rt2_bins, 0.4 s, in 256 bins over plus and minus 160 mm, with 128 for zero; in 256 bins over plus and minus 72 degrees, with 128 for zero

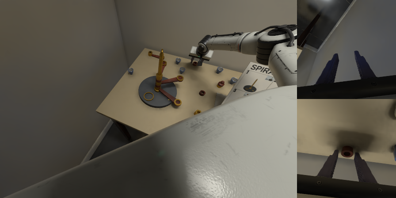R 612 -620 22, 37 -40 -84, 73 68 0, 47. L 349 469 259, 43 0 -90, 0 100 0, 47. Base. Head -23 57. Camera 134 -27 546, 50 -21 -84, -39 -92 0

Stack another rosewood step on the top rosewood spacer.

0 128 128 127 128 128 128 242 128 128 128 128 128 128 162 128 128 128 128 128
